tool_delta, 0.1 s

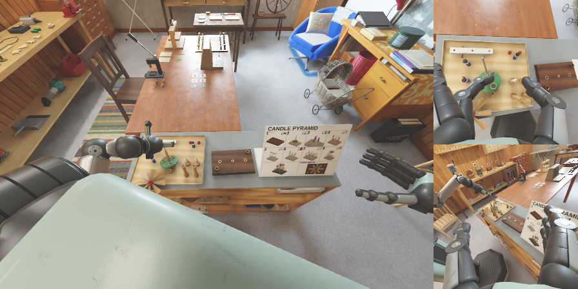R 401 391 170, -77 27 58, 63 14 76, 126, tips 0 -75 145, 23 74 147, 0 74 147, -23 74 147. L -244 604 414, 19 78 60, 98 -13 -13, 49, tips 0 38 145, 23 -102 129, 0 -28 147, -23 -102 129. Base. Head 22 56. Camera 836, 0 83 56, 100 0 0

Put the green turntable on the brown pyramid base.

R500500500 L480478520515495491492t500498500i500500500m500505499r500500500 B500500500 E500499
